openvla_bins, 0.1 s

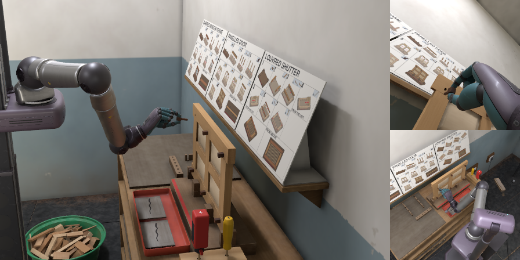R -66 -42 1739, 95 8 29, 17 -93 -31, 1, tips 15 36 124, 17 59 125, 7 45 63, -10 42 56, -22 42 50. Camera 1653, 3 -94 -35

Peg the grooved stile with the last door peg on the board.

131 127 127 129 131 124 0 129 129 128 128 128 128 128 128 128 128 128 128 128 128 128
